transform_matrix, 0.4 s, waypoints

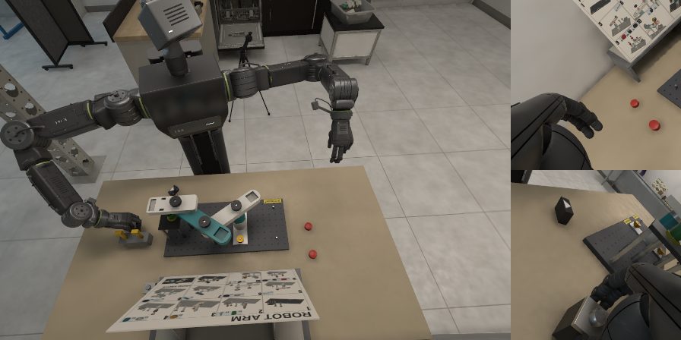R 307 -350 30, 0 0 -100, 6 100 0, 29, tips 13 19 104, 20 60 105, 5 61 105, -8 33 51, -17 33 46. L 403 418 289, 0 0 -100, -96 27 0, 50, tips 13 -8 105, 20 -71 105, 6 -71 105, -8 -34 55, -18 -32 50. Base. Camera 814 36 899, -57 15 -81, 30 95 -3
right matrix: -0.998 0.061 -0.001 0.307 0.061 0.998 -0.002 -0.350 0.001 -0.002 -1.000 0.030; gripper: 0.029; thumb: 0.013 0.019 0.104; index: 0.020 0.060 0.105; middle: 0.005 0.061 0.105; ring: -0.008 0.033 0.051; little: -0.017 0.033 0.046
left matrix: -0.270 -0.963 -0.004 0.403 -0.963 0.270 0.001 0.418 0.000 0.004 -1.000 0.289; gripper: 0.050; thumb: 0.013 -0.008 0.105; index: 0.020 -0.071 0.105; middle: 0.006 -0.071 0.105; ring: -0.008 -0.034 0.055; little: -0.018 -0.032 0.050
base: 0.000 0.000 0.000

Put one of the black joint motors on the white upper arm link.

right matrix: -0.998 0.061 -0.001 0.307 0.061 0.998 -0.002 -0.350 0.001 -0.002 -1.000 0.036; gripper: 0.014; thumb: 0.015 0.046 0.095; index: 0.019 0.045 0.101; middle: 0.004 0.045 0.100; ring: -0.008 0.034 0.048; little: -0.018 0.034 0.043
left matrix: -0.269 -0.963 -0.002 0.403 -0.963 0.269 0.001 0.418 -0.001 0.002 -1.000 0.288
